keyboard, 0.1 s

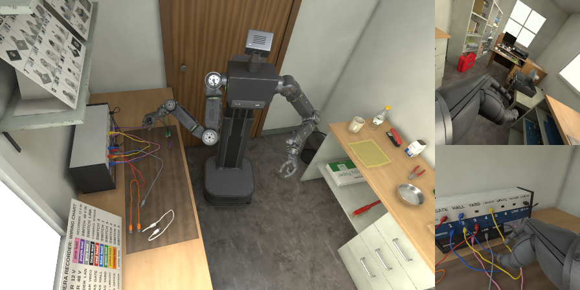R -332 1085 1032, -28 73 -63, -91 0 41, 11, tips 13 23 104, 13 56 105, 5 37 62, -8 34 55, -18 33 50. L 438 1080 748, -73 37 -57, -65 -11 75, 13, tips 13 -21 104, 13 -57 105, 5 -36 63, -8 -34 55, -18 -33 50. Base. Camera 1282, 6 76 65, 100 -8 0

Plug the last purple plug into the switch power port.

R> a2 f1 w1 L> a1 B 1 3 -0.4
